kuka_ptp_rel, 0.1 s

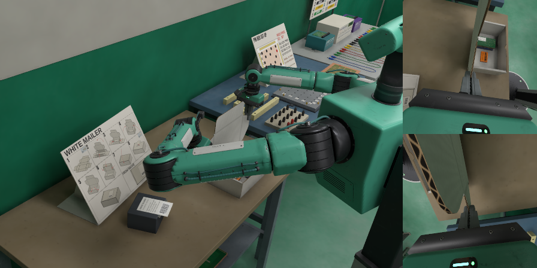R joints 74 20 -80 64 75 -88 -66, 722 -130 201, -1 -1 -100, 94 34 -2, 2. L joints 63 54 -81 101 92 -46 -33, 603 193 185, 20 -58 -79, -94 -34 1, 2. Torso joints 775. Base. Camera -537 1095 1152, 67 -52 -52, -57 -82 9

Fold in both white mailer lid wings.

R: GRIP(0.2)
L: GRIP(0.2)
